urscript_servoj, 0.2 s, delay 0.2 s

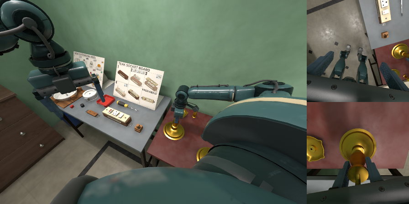R joints 37 76 -60 107 72 -72 167, 367 -395 140, 0 0 -100, -69 72 0, 36. L joints 107 17 -86 94 -73 98 -102, 416 14 442, 0 0 -100, 0 -100 0, 110. Torso joints 479. Base. Camera 99 -45 672, 61 -40 -68, -54 -84 0
servoj([0.6426, 1.3228, -1.0548, 1.8718, 1.2509, -1.2629, 2.9218]) # right
rq_move(173) # right
servoj([1.8720, 0.2972, -1.5044, 1.6375, -1.2707, 1.7020, -1.7716]) # left
rq_move(0) # left
set_torso([0.479])
set_base([0.000, 0.000, 0.0000])

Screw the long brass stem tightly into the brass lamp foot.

servoj([0.6429, 1.3227, -1.0568, 1.8749, 1.2458, -1.2612, 2.9100]) # right
rq_move(149) # right
